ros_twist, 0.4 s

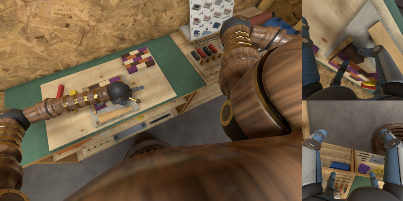R 70 -748 228, 0 0 -100, 46 89 0, 195, tips 0 -110 179, 109 0 179, 0 109 179, -109 0 179. L 522 14 69, 40 3 -92, -92 -5 -40, 43, tips 0 33 179, 146 0 157, 0 -30 179, -146 0 158. Base. Camera 92 -25 836, 39 -15 -91, -37 -93 0

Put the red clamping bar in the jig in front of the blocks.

right_twist: {linear: {x: 0.000, y: -0.001, z: -0.001}, angular: {x: 0.00, y: 0.00, z: 0.00}}
right_gripper: {position: 0.195}
right_thumb: {thumb_x: 0.000, thumb_y: 0.000, thumb_z: 0.000}
right_index: {index_x: 0.000, index_y: 0.000, index_z: 0.000}
right_middle: {middle_x: 0.000, middle_y: 0.000, middle_z: 0.000}
right_ring: {ring_x: 0.000, ring_y: 0.000, ring_z: 0.000}
left_twist: {linear: {x: 0.049, y: 0.128, z: 0.106}, angular: {x: -0.15, y: 0.13, z: 0.35}}
left_gripper: {position: 0.027}
left_thumb: {thumb_x: 0.000, thumb_y: -0.014, thumb_z: 0.000}
left_index: {index_x: -0.003, index_y: 0.000, index_z: 0.000}
left_middle: {middle_x: 0.000, middle_y: 0.006, middle_z: -0.001}
left_ring: {ring_x: 0.000, ring_y: 0.000, ring_z: -0.003}
cmd_vel: {linear: {x: 0.000, y: 0.000}, angular: {z: 0.000}}
